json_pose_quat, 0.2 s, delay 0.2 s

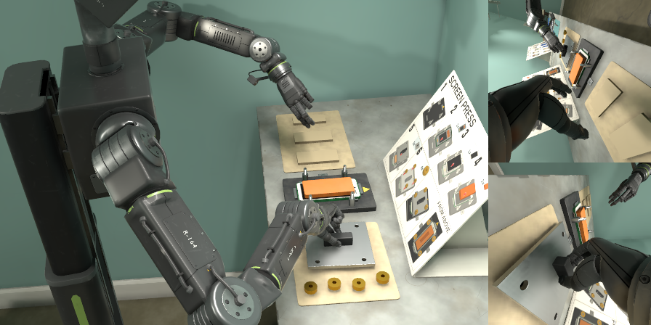R 476 -137 35, 57 -11 -82, 19 98 0, 16, tips 13 23 104, 19 51 106, 5 51 105, -8 34 54, -18 33 49. L 512 238 125, 57 -5 -82, 9 100 0, 72, tips 13 3 105, 20 -81 106, 5 -82 105, -8 -34 56, -18 -33 50. Base. Camera 144 -1103 992, 12 80 -59, 98 -19 -7
{"right": {"position": [0.476, -0.137, 0.035], "rotation": [0.302, 0.092, 0.949, -0.027], "gripper": 0.016, "thumb": [0.013, 0.023, 0.104], "index": [0.019, 0.051, 0.106], "middle": [0.005, 0.051, 0.105], "ring": [-0.008, 0.034, 0.054], "little": [-0.018, 0.033, 0.049]}, "left": {"position": [0.512, 0.238, 0.125], "rotation": [0.299, 0.040, 0.953, -0.014], "gripper": 0.072, "thumb": [0.013, 0.003, 0.105], "index": [0.020, -0.081, 0.106], "middle": [0.005, -0.082, 0.105], "ring": [-0.008, -0.034, 0.056], "little": [-0.018, -0.033, 0.050]}, "base": [0.000, 0.000, 0.000]}

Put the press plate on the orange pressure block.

{"right": {"position": [0.476, -0.139, 0.042], "rotation": [0.300, 0.091, 0.949, -0.030], "gripper": 0.000, "thumb": [0.015, 0.042, 0.098], "index": [0.019, 0.041, 0.101], "middle": [0.005, 0.040, 0.101], "ring": [-0.008, 0.034, 0.050], "little": [-0.017, 0.033, 0.046]}, "left": {"position": [0.513, 0.238, 0.125]}}
